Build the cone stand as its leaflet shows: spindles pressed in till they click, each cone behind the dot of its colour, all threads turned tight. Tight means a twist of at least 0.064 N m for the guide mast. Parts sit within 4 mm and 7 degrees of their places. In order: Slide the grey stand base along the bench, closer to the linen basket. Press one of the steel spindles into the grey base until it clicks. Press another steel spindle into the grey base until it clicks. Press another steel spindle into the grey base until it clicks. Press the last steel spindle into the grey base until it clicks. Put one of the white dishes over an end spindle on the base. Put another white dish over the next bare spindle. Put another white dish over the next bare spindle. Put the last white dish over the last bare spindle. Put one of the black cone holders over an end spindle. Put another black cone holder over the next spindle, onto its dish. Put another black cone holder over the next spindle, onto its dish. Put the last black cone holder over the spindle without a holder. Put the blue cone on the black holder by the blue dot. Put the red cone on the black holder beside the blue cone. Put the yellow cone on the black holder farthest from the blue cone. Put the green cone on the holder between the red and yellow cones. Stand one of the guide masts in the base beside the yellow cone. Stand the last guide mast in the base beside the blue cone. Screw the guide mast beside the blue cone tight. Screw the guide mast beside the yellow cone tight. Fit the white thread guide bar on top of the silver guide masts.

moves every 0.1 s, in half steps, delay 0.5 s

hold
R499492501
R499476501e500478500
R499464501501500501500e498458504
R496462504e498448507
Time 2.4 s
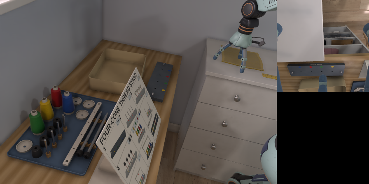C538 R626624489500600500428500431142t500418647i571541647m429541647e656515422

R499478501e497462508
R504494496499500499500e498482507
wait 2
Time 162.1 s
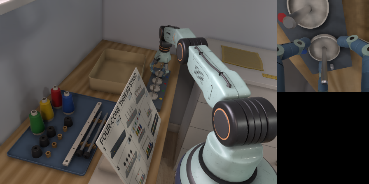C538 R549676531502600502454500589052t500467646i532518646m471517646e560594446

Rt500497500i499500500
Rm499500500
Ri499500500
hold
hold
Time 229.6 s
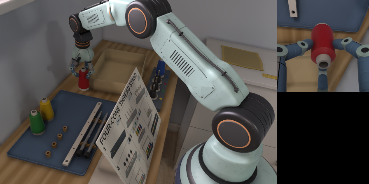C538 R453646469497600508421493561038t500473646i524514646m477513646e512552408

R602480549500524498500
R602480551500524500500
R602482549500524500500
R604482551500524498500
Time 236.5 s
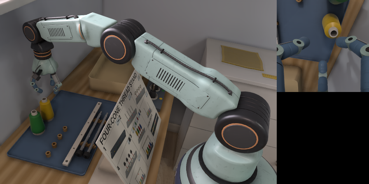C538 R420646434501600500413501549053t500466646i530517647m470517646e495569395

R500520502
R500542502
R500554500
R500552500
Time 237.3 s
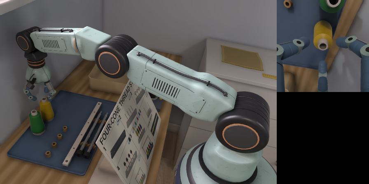C538 R416655431501600500412501547053t500466646i530517647m470517646e492578394

R500500500
Rt500505500i496497500m504498500
hold
Rm504498500
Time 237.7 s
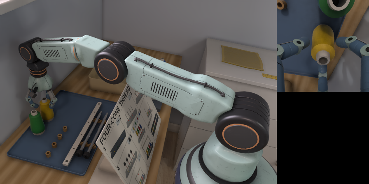C538 R416664431501600500412501547053t500466646i530517647m470517646e492584394

Rt500505500i496498500m504498500
Rt500505500i496498500m504498500
Rt500502500i496498500m504498500
Ri499499500m501499500
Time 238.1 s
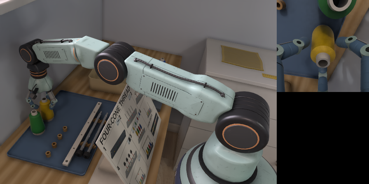C538 R416665431501600500412501547052t500466646i529517647m470517646e492584394

Rt500505498i494496498m506496498
Rt500510496i489493495m511494495
Rt500513495i485492493m514492494
Rt500512496i486492494
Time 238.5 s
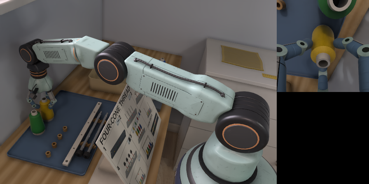C538 R416665431501600500412500547041t500472647i525515647m475515647e492584394

Rt500510497i488493495m511493496
Rt500511496i487492494m513493494
Rt500509497i489493496m511494496
Rt500507498i491494497m508495497
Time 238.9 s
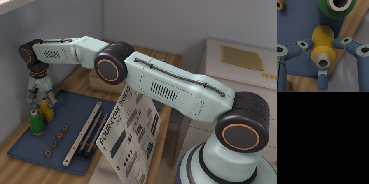C538 R416665431501600500412501547039t500473646i524514647m476514646e492584394

R500496500
R504480501
R512462508t500508497
R535448524500506500500
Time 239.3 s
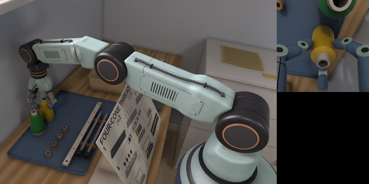C538 R416665431501600500412501547038t500473646i524514646m477514646e492584394

R562446540500510500500i489494496m509494497
R582454552500514500500t500510497i488493495m510494496
R592464559500516498500t500511496i487492494m512493495
R592472559500516498500i486492494m513492495
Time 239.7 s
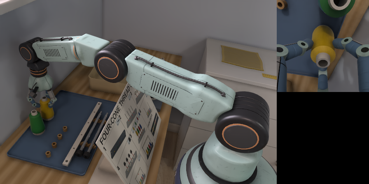C538 R416662432501600500412500547039t500473647i524514647m476514646e492582394

R594476560500516500500
R598480560500518500500
R600482557500518498500
R597484556500518498500
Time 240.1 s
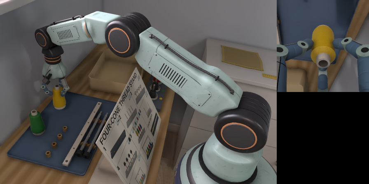C538 R431652441500600500416500554038t500473646i524514647m476514646e499562398

R599484555500520498500
R599484554500520498500
R601484551500520500500
R600484549500520500500
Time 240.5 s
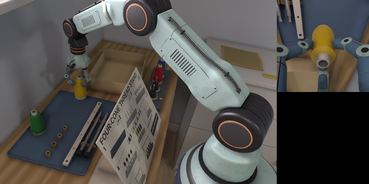C538 R452647454500600500424500565038t500473646i524514646m476514646e510548403

R602482547500520498500
R603480545500520498500
R603478541500520498500
R604478534500520498500
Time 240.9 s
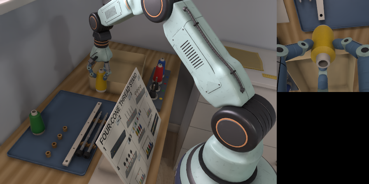C538 R473643466500600500434500575038t500473646i524514646m476514646e521540408

R607476530502522498500
R607474520502522498500
R605472510500520500500
R595474495500518500500
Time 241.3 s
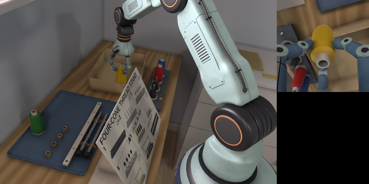C538 R496639477500600499447500585038t500473646i524514646m476514646e533534412

R580480484500514498500
R552498483500510498500
R528518487
R511518494
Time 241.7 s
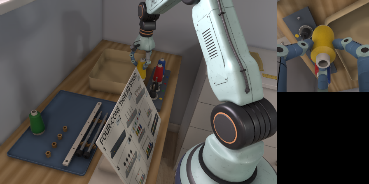C538 R520634482500600500461500592038t500473646i524514646m476514646e544528413

hold
hold
R498518500500500498500
R498540500
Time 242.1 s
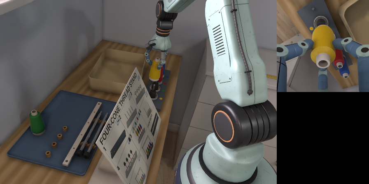C538 R535632479500600500470500595038t500473646i524514646m476514646e552522409

R498554500502500498500i487491494m513492494
R500560500
R500562500
R500560500
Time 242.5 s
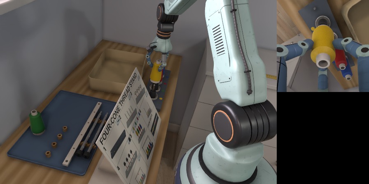C538 R535634479500600500470500595038t500473646i524514646m476514646e552522409

R500550500
R500538498
R500528498
R500522500t500508497i490494496m509494496
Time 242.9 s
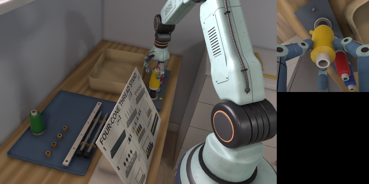C538 R535646479502600500470500595038t500473646i524513646m477514646e550527414

Rt500503499i497498499m503498499
R500502500t500499500i501501500m499501500
Rt500497500i503502500m497502500
Rt500495500i504502500m496502500
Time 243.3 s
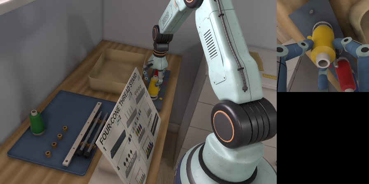C538 R535657479502600500470500595038t500473646i524513646m477514646e549532419

R500500500t500493500i505503500m495503500
Rt500495500i503502500m496502500
Rt500498500
hold
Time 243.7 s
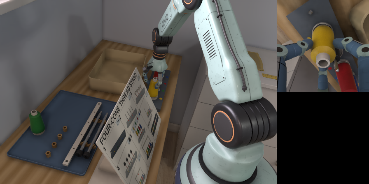C538 R535659479502600500470500595041t500472647i525514647m475514646e548534420

hold
R500480500
R500458502
R493438505
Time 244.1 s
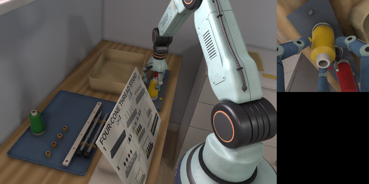C538 R535659479502600500470500595053t500465647i530517647m470517646e548534420

R480430512500498500500
R453444523498492500500
R426464527498486500500
R406486519500482500500
R393498503500480500500
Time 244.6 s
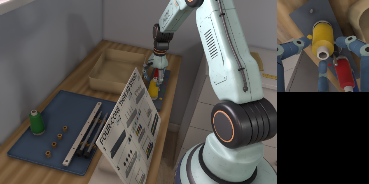C538 R535653479502600500470500595053t500466647i530517647m470517646e549531418

R391504483500480500500
R393504470500480500500
R396506462500478502500
R397504455500478502500
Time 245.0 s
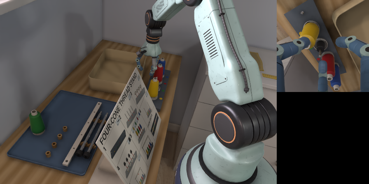C538 R523642484502600500463501593053t500466647i530517647m470517646e546530416

R401504448498478502500
R402504442498478502500
R406504440500480500500
R408502437500480500500
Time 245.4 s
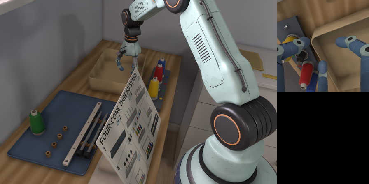C538 R499642480502600500449501586053t500466647i530517647m470517646e536535415

R409502433498478502500
R411504433498478502500
R413504432500480502500
R412502430500480502500
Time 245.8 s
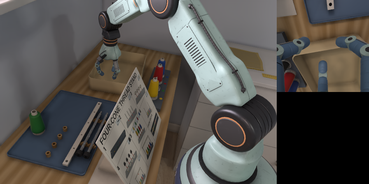C538 R478643468502600500436501576053t500466647i530517647m470517646e525538410

R416502428498480500500
R416504426498480500500
R416502426500482502500
R417502423500482502500
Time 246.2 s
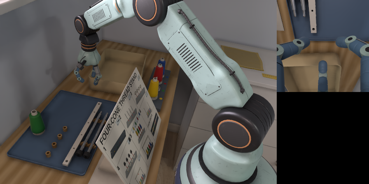C538 R458644453502600500424501565053t500466647i530517647m470517646e516541403

R419504423498482500500
R420506425498482500500
R424512428500484502500
R436516436500486502500
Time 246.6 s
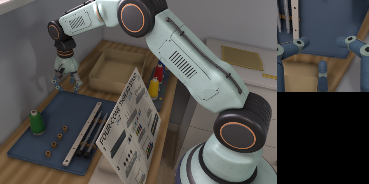C538 R439645437502600500415501553053t500466647i530517647m470517646e507546396

R453522455500490502500
R473524474498494502500
R488516490
R497506496500498500500
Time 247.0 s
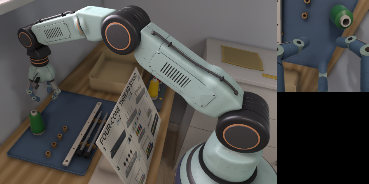C538 R421645420501600500409501541053t500466647i530517647m470517646e497555388

hold
hold
R500520500
R500540500
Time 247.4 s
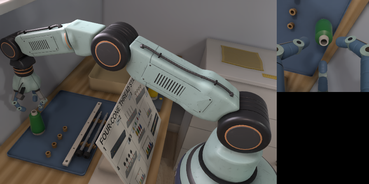C538 R413650412501600500406501535053t500466647i530517647m470517646e492565384

R498552500
R500552500
R500542500
R500530500
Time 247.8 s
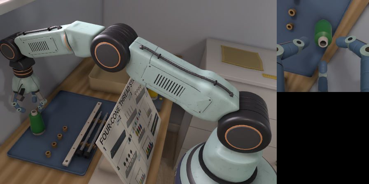C538 R412651411501600500406501534053t500466647i530517647m470517646e491566383

R500516500
hold
hold
R500500500t500505500i496498500m504498500
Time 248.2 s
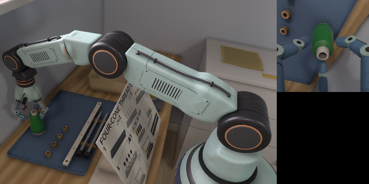C538 R413662411501600500406501534053t500466647i530517647m470517646e490571384

hold
Rt500505500i496498500m504498500
Rt500505500i496498500m504498500
Rt500505500i496498500m504498500
Rt500501500i496497500m504498500
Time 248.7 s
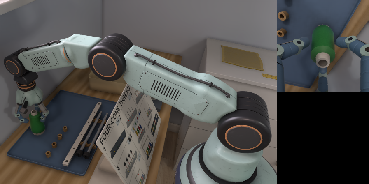C538 R412665411501600500406501534053t500466647i530517647m470517646e489573384

Rt500502499i498499499m501499499
Rt500506498i493496497m506496498
Rt500511496i488494495m510494496
Rt500512496i486492494m514492495
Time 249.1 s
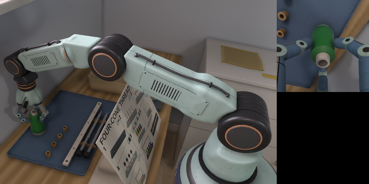C538 R412665411501600500406501534043t500471647i526515647m474515646e489573384

Ri487491494
Rm513492494
hold
hold
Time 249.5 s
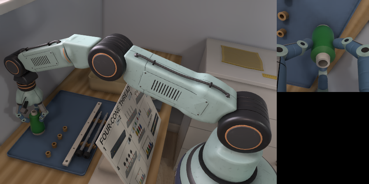C538 R412665411501600500406501534040t500472647i524514647m475514646e489573384

R503480504500502500500
R510460508
R530448529500506500500
R550446550500510500500
R567452567500514500500
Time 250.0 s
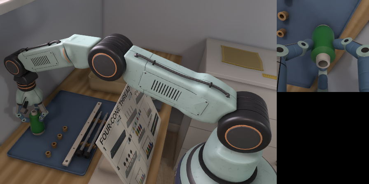C538 R412665412501600500406501534038t500473646i524514646m476514646e489573384

R576464574500516500500
R581474577500518498500
R580480575500518498500
R582484575500518500500
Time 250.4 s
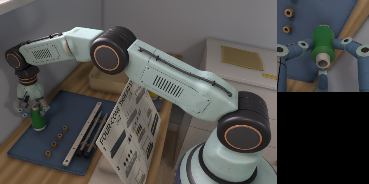C538 R415658414501600500407501537038t500473646i524514646m477514646e492566385

R582484575500520500500
R585486576500520498500
R584486574500518498500
R584486572500520498500
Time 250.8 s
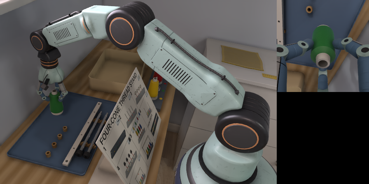C538 R431649430500600500412500547038t500473646i524514646m477514646e501552392

R586486570502520500500
R588486570502520500500
R587484568500520498500
R589486565500520498500
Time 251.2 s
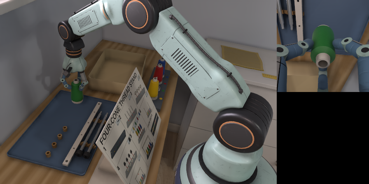C538 R449646447500600500420500560038t500473646i524514646m477514646e511544400

R588486564500520500500
R592482563500522500500
R594480560502520498500
R596482558502520498500
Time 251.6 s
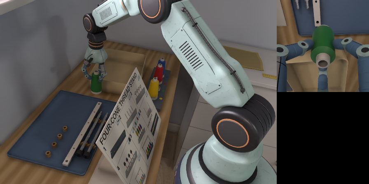C538 R468643462500600500430500571038t500473647i524514646m477514646e520539406

R595482554500520500500
R596480550500520500500
R601478545500522498500
R602478537500522498500
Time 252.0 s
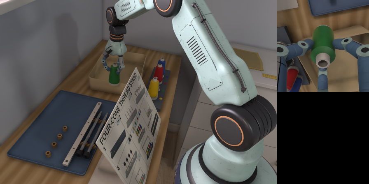C538 R488640477500600499442501581038t500473647i524514646m477514646e530537413

R601476531502520500500
R595480522502518500500
R583488512500516498500
R558506504500512498500
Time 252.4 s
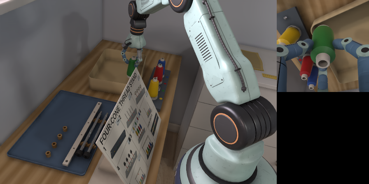C538 R509636489500600499455500589038t500473647i524514646m477514646e540535418

R531520501
R512518500
hold
hold
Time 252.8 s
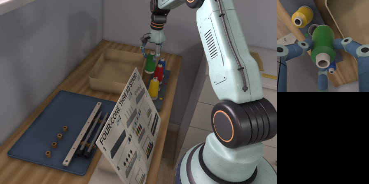C538 R531631496500600500469500595038t500473647i524514646m477514646e551532420

hold
R498518500500502498500i488491495m512493495
R498540502497502496500
R500554502498500498500
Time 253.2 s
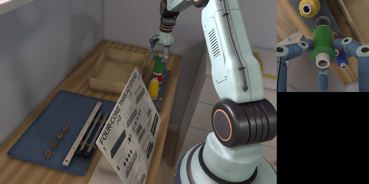C538 R540634496500600500474500597038t500473647i524514646m477514646e554532421

R500560500
R500562498
R500558500
R500550500
